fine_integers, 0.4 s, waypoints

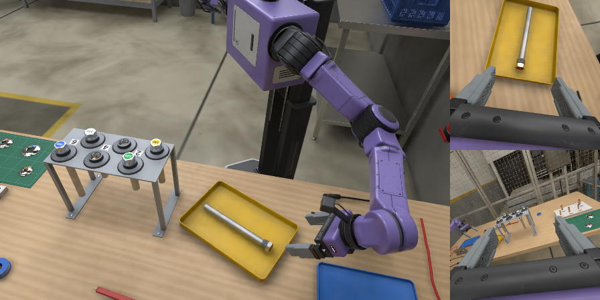R 453 -348 441, 54 84 -7, 82 -55 -18, 94. L 266 650 138, 35 -59 -73, -86 -52 0, 93. Camera 608 949 780, -30 -67 -68, -92 38 3
45260,-34829,44123,-17159,-7430,-14521,9400,26622,64960,13831,22854,-12862,9051,9258

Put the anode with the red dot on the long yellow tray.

done
